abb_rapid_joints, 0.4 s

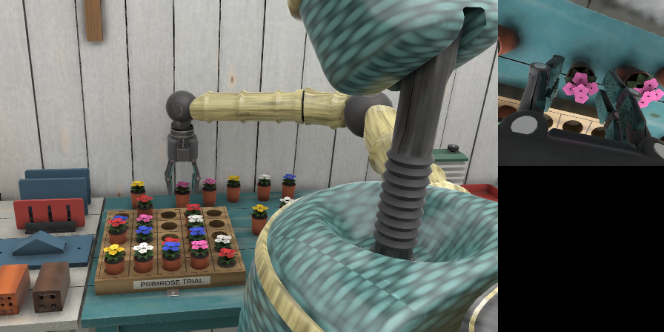R joints 105 36 72 78 103 84 -115, 893 -217 918, 0 0 -100, -43 -90 0, 56. Torso joints 544. Base. Camera -198 382 1475, 74 -56 -37, -59 -81 5
MoveAbsJ [104.8,35.5,72.1,78.1,103.4,83.6,-114.8], vmax, fine, tool0;
g_MoveTo 55.9;
Set_torso [543.9];
Set_base [0.0,0.0,0.0];

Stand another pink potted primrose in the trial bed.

MoveAbsJ [104.0,35.6,71.7,78.2,102.9,82.5,-114.7], vmax, fine, tool0;
g_MoveTo 46.0;
